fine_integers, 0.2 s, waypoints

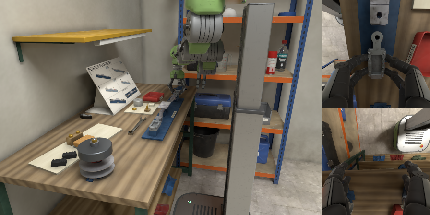R 137 -519 83, 0 0 -100, 0 100 0, 126, tips 18 -74 147, 18 74 147, -18 74 147, -18 -74 147. L 282 -383 59, 0 0 -100, 100 -1 0, 33, tips 18 25 146, 18 -24 146, -18 -24 146, -18 25 146. Base. Camera 4 1104 505, 24 -91 -35, -97 -25 -1
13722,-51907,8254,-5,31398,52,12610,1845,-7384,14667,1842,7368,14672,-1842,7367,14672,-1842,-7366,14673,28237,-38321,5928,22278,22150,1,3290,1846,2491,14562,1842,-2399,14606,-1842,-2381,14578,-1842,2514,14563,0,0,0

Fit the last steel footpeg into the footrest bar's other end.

13717,-51884,8274,-4,31391,34,12610,1845,-7381,14669,1842,7362,14674,-1842,7362,14674,-1842,-7362,14674,28291,-38170,5986,22303,22140,28,1821,1846,-185,13427,1842,1434,12651,-1842,1353,12717,-1842,-1166,12782,4,9,1
